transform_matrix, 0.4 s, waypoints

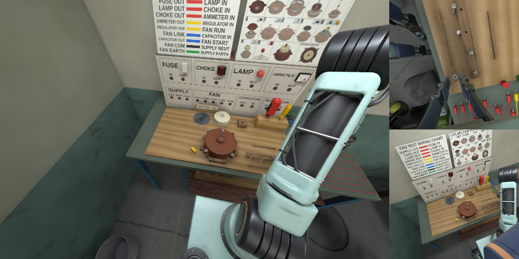R 350 -287 75, -1 1 -100, 100 2 -1, 27. Base. Camera -6 149 722, 61 12 -78, 19 -98 0
matrix: -0.022 1.000 -0.012 0.350 1.000 0.023 0.008 -0.287 0.009 -0.012 -1.000 0.075; gripper: 0.027
base: 0.000 0.000 0.000

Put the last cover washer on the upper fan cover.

matrix: -0.019 1.000 -0.009 0.351 1.000 0.019 0.001 -0.290 0.001 -0.009 -1.000 0.072
